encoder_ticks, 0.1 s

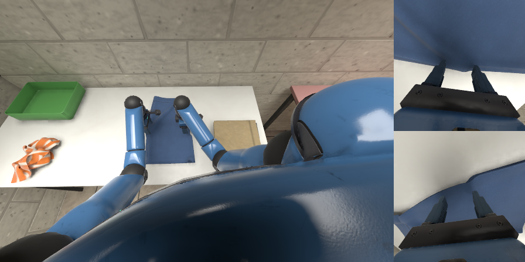R joints -15 12 100 0 -112 -54, 486 -110 51, 0 0 -100, -93 36 0, 61. L joints -14 25 82 0 -106 83, 565 96 52, 0 1 -100, -93 36 0, 62. Torso joints 674. Base. Head -22 63. Camera 89 -24 779, 42 -17 -89, -38 -93 0
1881,2181,3189,2047,777,1430,61,1888,2327,2977,2043,840,2988,62,674,0,0,2048,1797,2764

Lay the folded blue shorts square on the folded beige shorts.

1883,2181,3182,2049,782,1428,61,1884,2325,2970,2043,850,2992,62,674,0,0,2048,1797,2764
